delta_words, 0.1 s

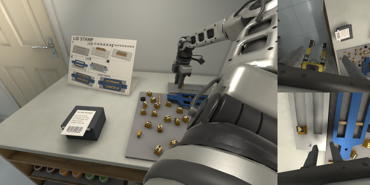R 212 348 571, 0 100 1, 15 1 -99, 33. L -271 2 155, 0 100 0, 58 0 82, 110. Base. Head -55 35. Camera 1277, 0 58 82, 100 0 0

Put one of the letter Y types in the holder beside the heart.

R left 37 down 1 near 48 tipnear 1 ccw 11 L right 0 B500500500
